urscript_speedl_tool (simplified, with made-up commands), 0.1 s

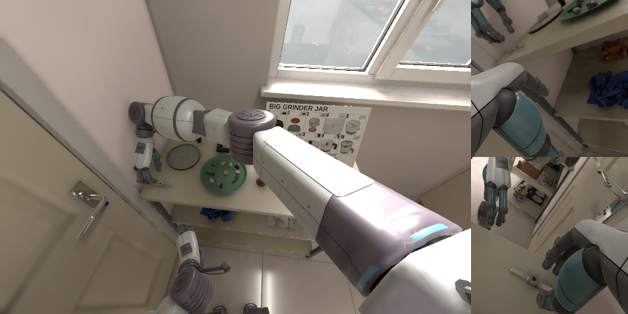R -343 627 415, -1 100 -2, -22 -2 -98, 37, tips 22 29 153, 34 86 155, 9 87 154. L -165 761 163, -8 98 15, 48 17 -86, 119, tips 21 14 152, 30 -130 154, 6 -130 154. Base. Camera 1511, 0 78 63, 100 0 0

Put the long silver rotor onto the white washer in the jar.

right: speedl(in_tool([0.025, 0.019, 0.040, 0.00, 0.00, 0.00]), a=5)
right: rq_move(177)
right: set_thumb([0.000, 0.000, 0.000])
right: set_index([0.000, 0.000, 0.000])
right: set_middle([0.000, 0.000, 0.000])
left: speedl(in_tool([0.000, 0.000, 0.000, 0.00, 0.00, 0.00]), a=5)
left: rq_move(0)
left: set_thumb([0.000, 0.000, 0.000])
left: set_index([0.000, 0.000, 0.000])
left: set_middle([0.000, 0.000, 0.000])
set_base([0.000, 0.000, 0.00])
